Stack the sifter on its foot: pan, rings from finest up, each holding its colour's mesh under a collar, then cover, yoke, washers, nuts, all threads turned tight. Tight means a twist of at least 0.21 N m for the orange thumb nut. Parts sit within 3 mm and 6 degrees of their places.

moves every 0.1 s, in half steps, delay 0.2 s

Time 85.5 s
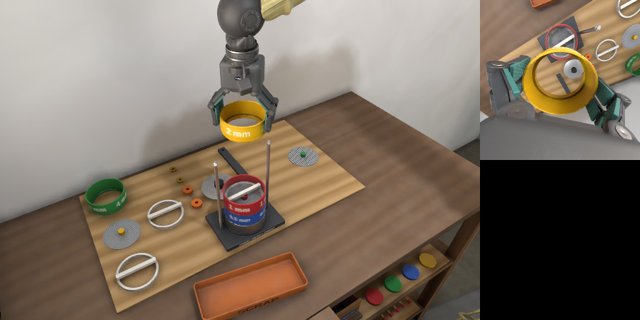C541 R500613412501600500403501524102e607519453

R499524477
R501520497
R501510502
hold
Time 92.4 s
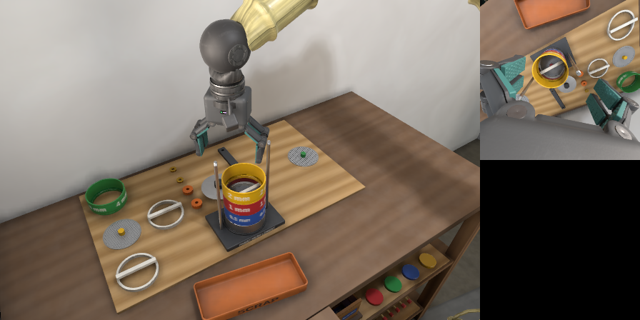C541 R493621396501600500402500521112e591518449

R526498545501508497500e535502527 B500500520
R525498544502508499500e534504525 B500500518
R523500542500508500500e533502524 B500500517
R521500539500508500500e532502522 B500500515
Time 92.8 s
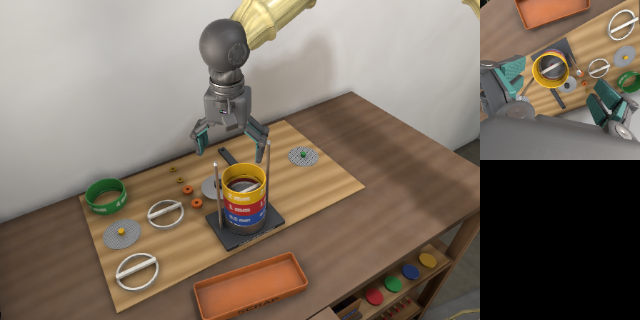C541 R493621396501600500402501522112e590519452

R520498533502506499500 B500500512
R518500531502504499500 B500500510
R515500526500504500500 B500500507
R512500521500504500500 B500500505
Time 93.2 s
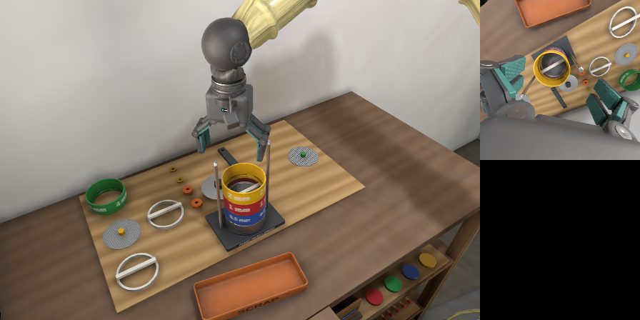C541 R494621398501600500403501522112e591519455

R511498517500504500500
R508500512
R507500510500502500500
R504500507
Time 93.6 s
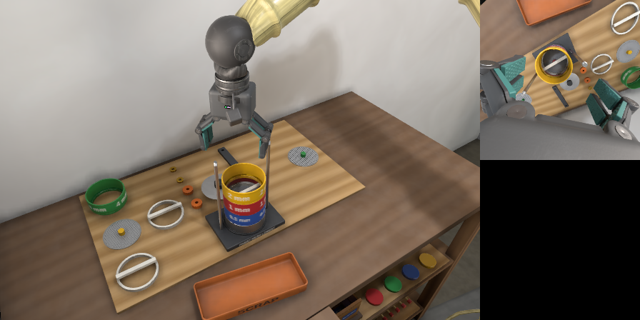C541 R496621400501600500403501524112e592520456

hold
hold
hold
R474484498500502500500
R446472495502504499486
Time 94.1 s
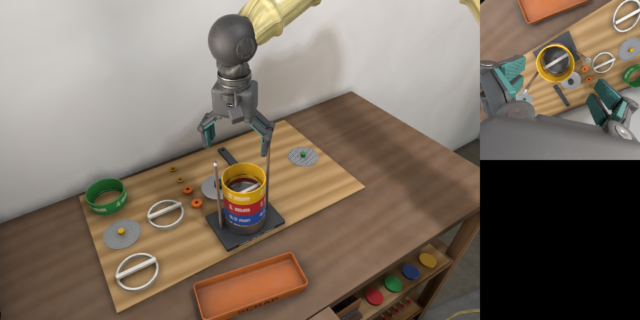C541 R496621402501600500403501525112e594520458

R421480490502504499500
R405496487500504500474
R397510487501506502500
R398524489501506502485
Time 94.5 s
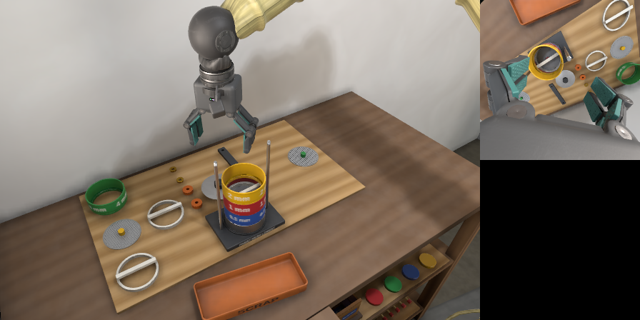C541 R486617401502600500404501527098e587520453

R402534487501504502500e419528451
R405540487501504502484e422534452
R407546488499504503500e424542455
R410552488499504503485
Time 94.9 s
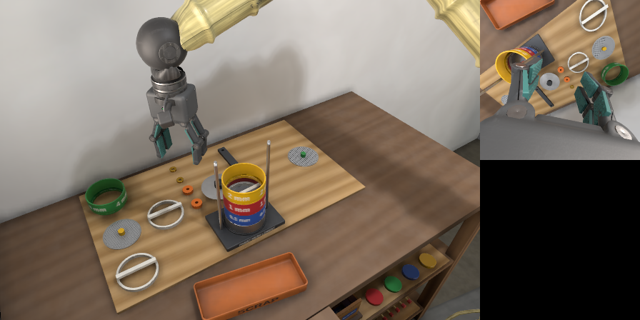C541 R464621399502600501405502530072e569525443

R413556489499506503500
R416562489501506502489
R421568490501504502500
R426572490501504502500
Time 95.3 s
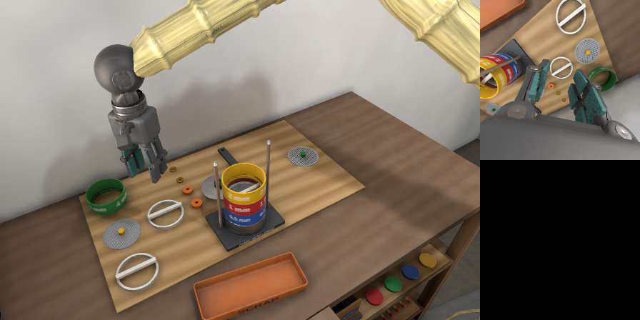C541 R445632396502600500406502534046e552536433

R432580493501506504500
R441584494e450566461
R456584496501504502500
R471578496501504502500
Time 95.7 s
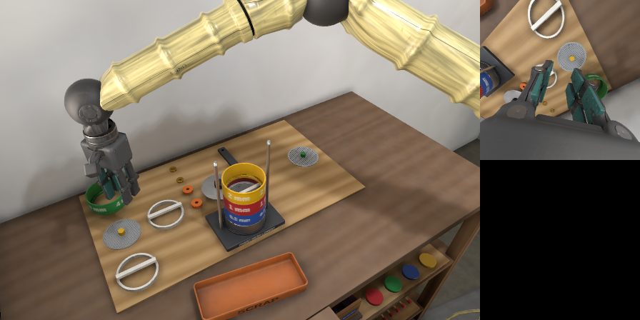C541 R428648394502600500407502537036e538552424

R484562498
R496540501
R500520500499502503500
R500508500
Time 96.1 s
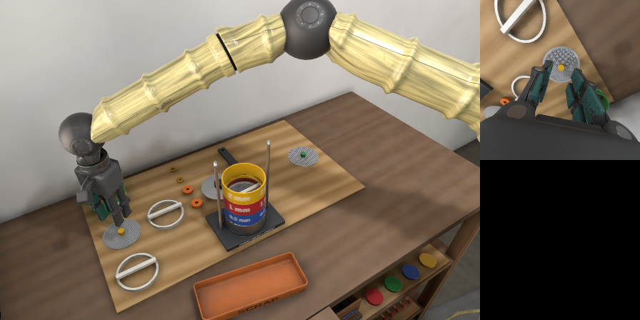C541 R421664393502600500408502539036e530564418

R500502500
hold
hold
hold
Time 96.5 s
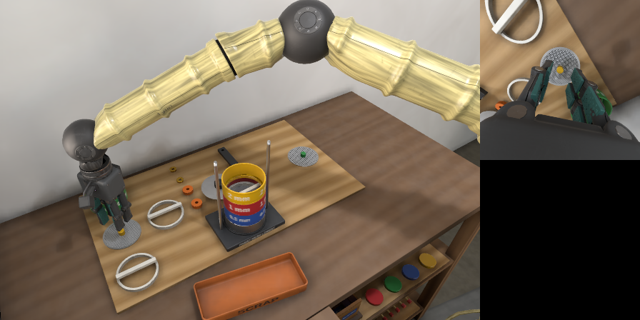C541 R421667393501600500408501540036e530566418

hold
hold
R502498499
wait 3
R500520500502500499500
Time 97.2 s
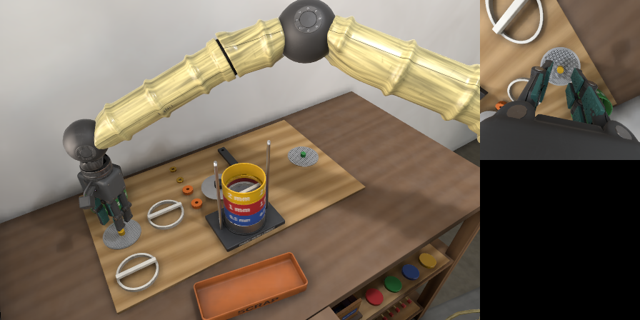C541 R421667393501600500408501540036e530565419

R500540500
R500552500
R498546501
R500532500
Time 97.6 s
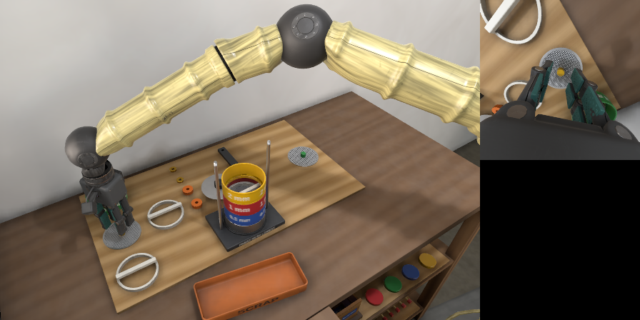C541 R421673393502600501408501540036e529568418

R502520499
R502512499
R500506500
hold
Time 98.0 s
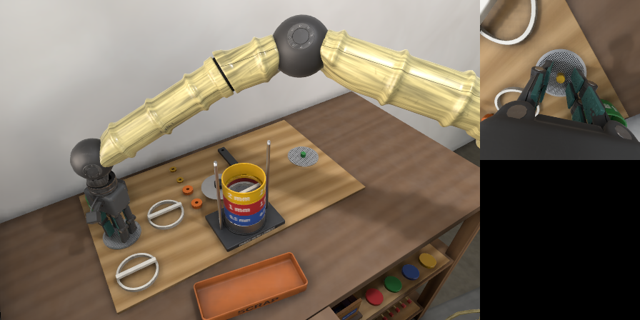C541 R421679393502600501408501540036e528573418

R500500500500500500464
hold
hold
hold
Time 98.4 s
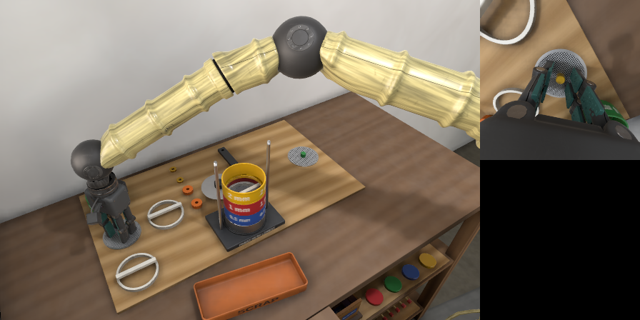C541 R421680394502600501408501540024e528573418

R501494497e501490494
R502468499
R506438498
R520418501
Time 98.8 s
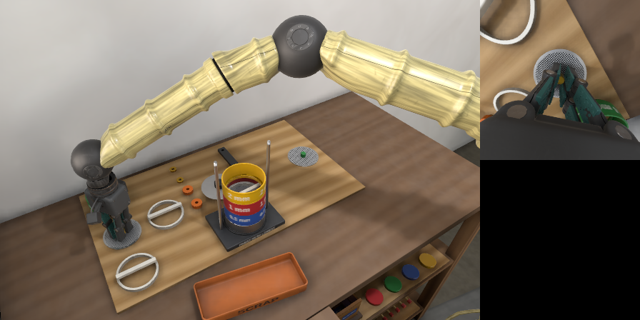C541 R421679393502600501408501540011e528573417

R537410504
R548410506e546420532
R557412505e550418531
R562416506
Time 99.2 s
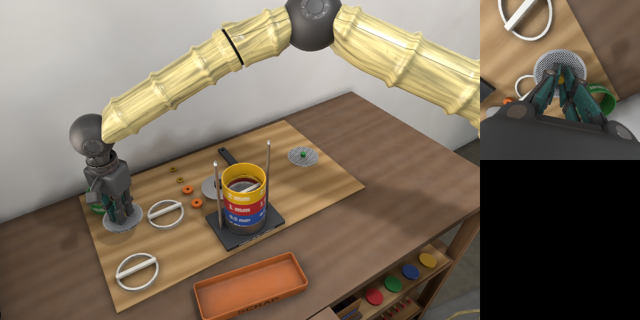C541 R427662394501600501408500540011e533561421

R568420507
R569424509
R572426510
R575426507
